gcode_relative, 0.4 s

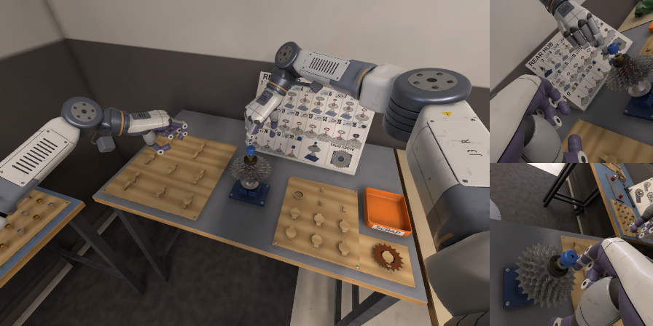R 623 -226 190, 0 0 -100, -35 94 0, 48, tips 15 5 124, 12 91 125, 7 43 74, -10 41 66, -21 40 59. L 660 14 197, 10 -40 -91, -23 88 -41, 16, tips 17 -25 106, 17 -69 108, 6 -43 74, -10 -40 66, -21 -39 60. Base. Head -17 43. Camera 130 -23 593, 70 -21 -69, -29 -96 0

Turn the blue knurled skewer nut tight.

T1 G91 G1 X-19.9 Y-7.8 Z-0.1 A0.0 B0.0 C0.0 S44.1
T1 M100 (index) 1.5 -0.4 -0.2
